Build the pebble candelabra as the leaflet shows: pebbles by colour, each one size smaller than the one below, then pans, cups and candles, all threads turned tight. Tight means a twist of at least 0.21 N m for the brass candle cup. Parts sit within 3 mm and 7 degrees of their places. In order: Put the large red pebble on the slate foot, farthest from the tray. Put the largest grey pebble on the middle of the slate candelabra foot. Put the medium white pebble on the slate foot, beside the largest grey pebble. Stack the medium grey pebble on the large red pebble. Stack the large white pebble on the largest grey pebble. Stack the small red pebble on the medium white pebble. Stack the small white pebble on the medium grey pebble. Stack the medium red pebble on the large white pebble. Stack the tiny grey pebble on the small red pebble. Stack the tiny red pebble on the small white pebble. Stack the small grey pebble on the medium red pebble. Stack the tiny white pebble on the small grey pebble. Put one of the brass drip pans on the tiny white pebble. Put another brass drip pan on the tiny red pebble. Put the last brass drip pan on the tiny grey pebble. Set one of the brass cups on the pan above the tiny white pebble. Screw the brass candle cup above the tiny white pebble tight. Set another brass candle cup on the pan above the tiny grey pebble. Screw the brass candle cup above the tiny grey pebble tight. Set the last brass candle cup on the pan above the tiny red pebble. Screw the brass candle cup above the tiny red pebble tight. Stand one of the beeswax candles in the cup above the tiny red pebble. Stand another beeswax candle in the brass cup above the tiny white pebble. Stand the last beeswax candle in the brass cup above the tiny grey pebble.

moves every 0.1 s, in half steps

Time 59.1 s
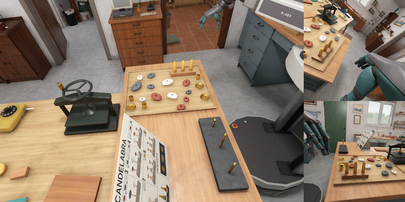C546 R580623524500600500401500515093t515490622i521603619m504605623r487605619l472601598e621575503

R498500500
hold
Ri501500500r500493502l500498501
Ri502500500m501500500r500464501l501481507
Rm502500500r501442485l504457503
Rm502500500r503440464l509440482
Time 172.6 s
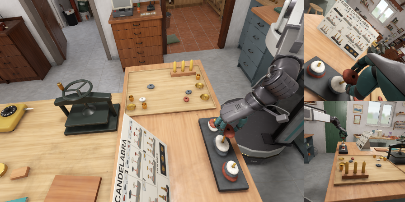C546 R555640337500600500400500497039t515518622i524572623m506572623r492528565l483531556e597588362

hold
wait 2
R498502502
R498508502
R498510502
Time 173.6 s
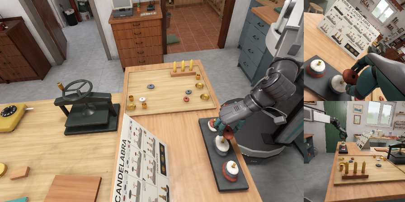C546 R555642337500600500400500497039t515518622i524572623m506572623r492528565l483531556e597591362

R498504502
hold
hold
hold
R498502502
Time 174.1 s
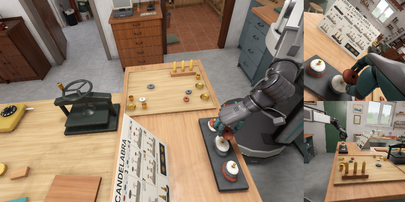C546 R555643337500600500400500497039t515518622i524572623m506572623r492528565l483531556e597591362

R498506502
hold
hold
hold
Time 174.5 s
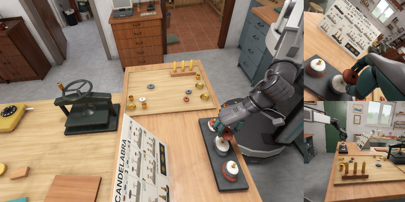C546 R555644337500600500400500497039t515518622i524572623m506572623r492528565l483531556e597592362

R500522504
R500544504
R498554502
R498554502
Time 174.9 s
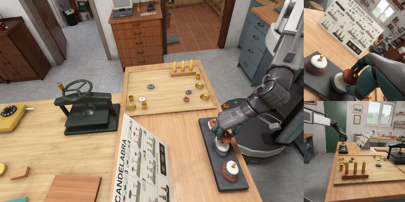C546 R555650337500600500400500497039t515518622i524572623m506572623r492528565l483531556e597599362

R500542502
R500526502
R498510502
hold
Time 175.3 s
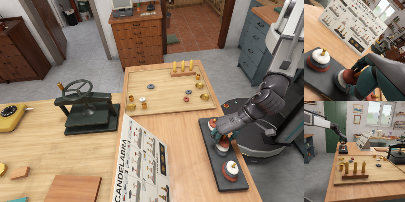C546 R555659337500600500400500497039t515518622i524572623m506572623r492528565l483531556e597604362

hold
Rt501520495i499490499m500489497
Rt500507499i500497500m500496499r500500499
R500496502t500499500i500501500m500501500r500500501
R500490502r499500500
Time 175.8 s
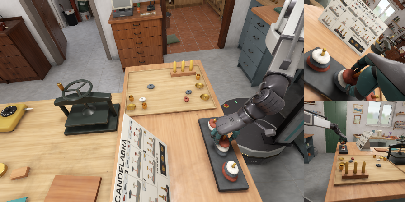C546 R555658337500600500400500497042t515517622i524573623m506573624r492528565l483531556e597604362

R498472502i500501500m500501500r500500499
R498450502t500499500r500500499
R498422502t500497500i500503500m500503500r500500501l500500502
R498408508500502500500t500495500i500507500m500507500r500500503l499500505
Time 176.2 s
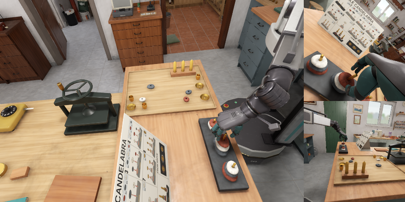C546 R555648337500600500400500497045t515515622i524575623m506575624r492528566l483531556e597596362

R494420534500510500500t500493500i500510500m500510500r499502507l499501510
R493448562500520500500t500496500m500507499r499502506l499501507
R490486586500528500500t500499500r500501505
R487518600500532498500r500501504l500500505
